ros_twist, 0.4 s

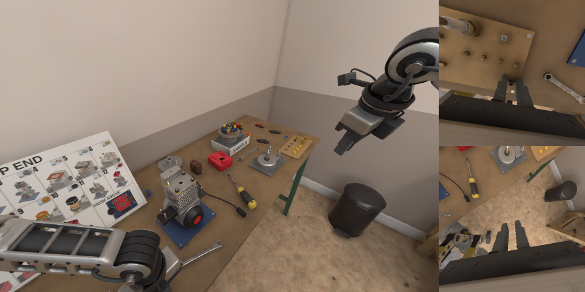R 409 -362 317, 28 -11 -95, 32 -93 20, 15. L 283 103 21, -1 0 -100, 63 -77 -1, 19. Base. Camera 128 -14 542, 82 -13 -55, -16 -99 0

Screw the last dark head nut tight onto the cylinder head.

right_twist: {linear: {x: 0.000, y: 0.000, z: 0.000}, angular: {x: 0.00, y: 0.00, z: 0.00}}
right_gripper: {position: 0.015}
left_twist: {linear: {x: 0.000, y: 0.000, z: 0.014}, angular: {x: 0.00, y: 0.00, z: 0.00}}
left_gripper: {position: 0.000}
cmd_vel: {linear: {x: 0.000, y: 0.000}, angular: {z: 0.000}}
